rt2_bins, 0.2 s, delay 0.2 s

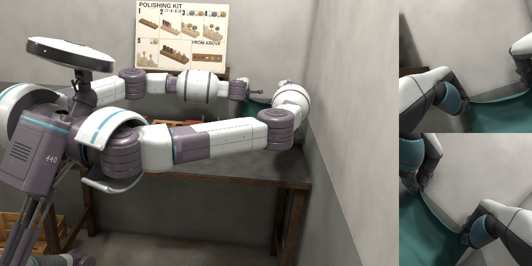R 1103 -344 962, 59 9 -80, 70 44 56, 0, tips 20 49 154, 32 62 155, 6 61 155. L 1029 -171 963, 60 6 -80, -69 -47 -55, 0, tips 19 -48 154, 26 -64 155, 6 -62 153. Base. Camera -583 -866 1582, 78 46 -43, 52 -85 3

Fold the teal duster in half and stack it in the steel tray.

0 126 127 124 128 128 128 255 128 128 128 128 128 128 128 128 128 126 127 125 128 128 128 254 128 128 128 128 128 128 128 128 128 128 128 128
